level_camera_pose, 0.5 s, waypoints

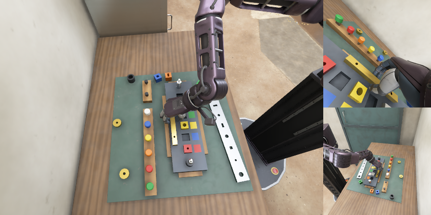R 22 552 237, -2 100 3, -100 -2 -5, 23, tips 13 22 105, 20 57 106, 5 57 105, -9 33 55, -19 33 49. Base. Camera 599, -3 89 46, 100 3 0
R505638309498600503400498495023t500500500i500500500m500500500r500500500l500500500 B500500500

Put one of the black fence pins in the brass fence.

R505634309498600503400498495023t500499500r500501501l501500500
